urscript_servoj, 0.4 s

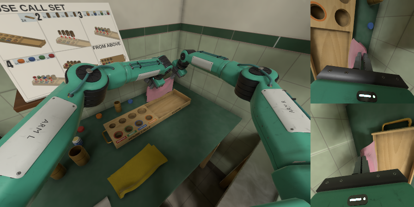R joints 95 25 -102 45 107 -55 -103, 898 -243 1004, 46 26 -85, -73 -43 -53, 2. L joints 101 -14 -116 41 86 -77 -3, 798 -78 1001, 45 27 -85, 74 42 53, 8. Torso joints 614. Base. Head -8 40. Camera 141 -14 1414, 76 -11 -65, -14 -99 0
servoj([1.6623, 0.4301, -1.7783, 0.7792, 1.8650, -0.9602, -1.8007]) # right
rq_move(250) # right
servoj([1.7580, -0.2412, -2.0236, 0.7179, 1.5059, -1.3354, -0.0557]) # left
rq_move(237) # left
set_torso([0.614])
set_base([0.000, 0.000, 0.0000])
set_head([-0.1389, 0.6978])

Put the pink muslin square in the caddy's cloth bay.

servoj([1.6478, 0.4260, -1.7748, 0.7739, 1.8580, -0.9488, -1.8013]) # right
rq_move(243) # right
servoj([1.7428, -0.2432, -2.0265, 0.7106, 1.4962, -1.3269, -0.0540]) # left
rq_move(244) # left
set_base([0.000, 0.000, -0.0002])
